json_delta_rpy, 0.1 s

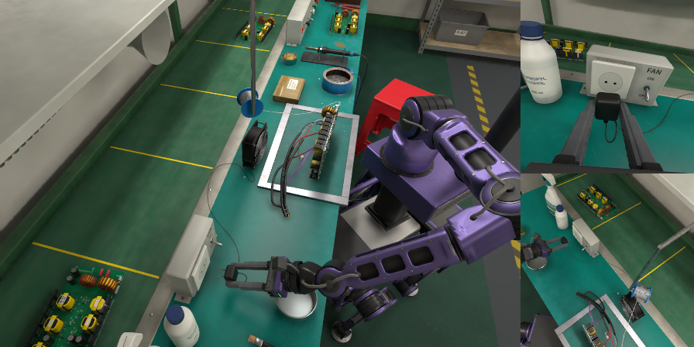R 627 53 72, 67 -62 -40, -66 -75 5, 35. Camera 749 384 840, -33 -57 -75, -87 50 1

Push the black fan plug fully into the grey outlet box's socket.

{"arm": {"position": {"x": 2.9, "y": -3.4, "z": -3.9}, "rotation": {"roll": -0.5, "pitch": -1.6, "yaw": -0.8}, "grip": 0.00}}
